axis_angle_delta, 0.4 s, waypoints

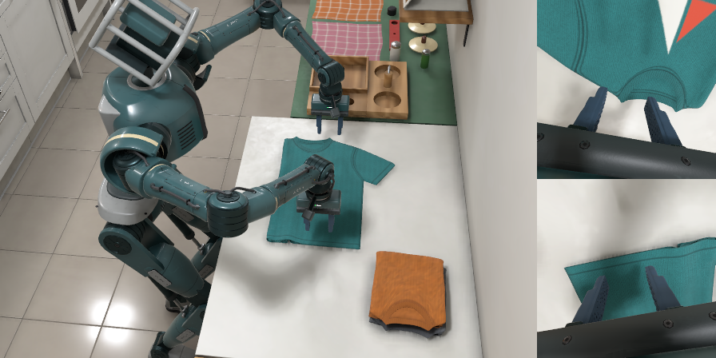R 485 -158 871, 1 0 -100, -100 -1 -1, 50. L 482 236 872, 0 0 -100, -100 0 0, 50. Base. Camera 577 -1290 2177, -14 70 -70, 99 14 -5

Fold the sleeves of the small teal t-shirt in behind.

right position: 0.1 0.0 -0.1; rotation: -0.16 0.98 -0.07 0.2
left position: 0.1 0.0 -0.1; rotation: 0.04 0.99 0.13 0.2
base: 3.7 0.0 -0.1
